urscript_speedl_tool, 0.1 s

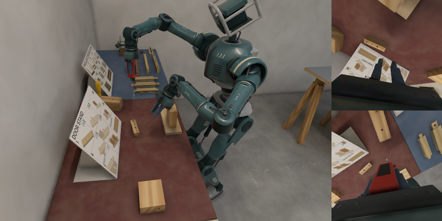R -177 523 1132, -1 100 1, 19 -1 98, 42. L -37 649 896, -52 85 -7, 40 17 -90, 23. Base. Camera 822, 2 58 82, 100 -3 0

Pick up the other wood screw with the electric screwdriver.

speedl(in_tool([0.000, 0.000, 0.000, 0.00, 0.00, 0.00]), a=5) # right
rq_move(181) # right
speedl(in_tool([0.000, 0.000, 0.000, 0.00, 0.00, 0.00]), a=5) # left
rq_move(201) # left
set_base([-0.019, 0.060, -0.60])
